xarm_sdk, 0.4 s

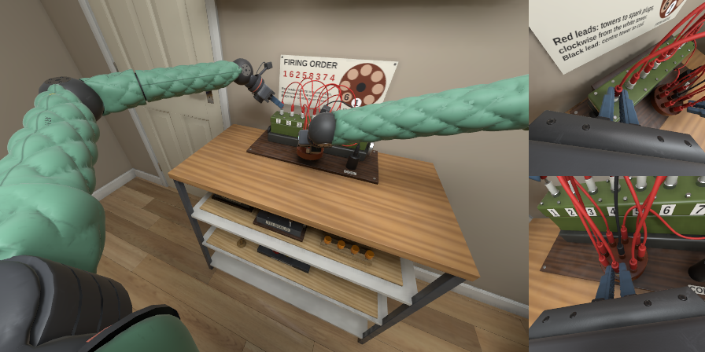R 781 139 941, 71 26 -66, 35 -94 0, 10. L 930 321 1020, 50 -58 -65, -76 -65 0, 11. Base. Camera 141 39 1304, 70 32 -64, 41 -91 0
right.set_servo_cartesian([781.2, 139.1, 941.1, -179.8, -49.0, 20.3])
right.set_gripper_position(81)
left.set_servo_cartesian([930.2, 320.7, 1019.7, 180.0, -49.8, -49.5])
left.set_gripper_position(82)
base.move(0.0, 0.0, 0.0)

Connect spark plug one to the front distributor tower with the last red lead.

right.set_servo_cartesian([779.4, 138.6, 915.0, -179.8, -49.0, 20.3])
right.set_gripper_position(4)
left.set_servo_cartesian([928.5, 320.0, 993.2, 179.8, -49.6, -49.4])
left.set_gripper_position(3)
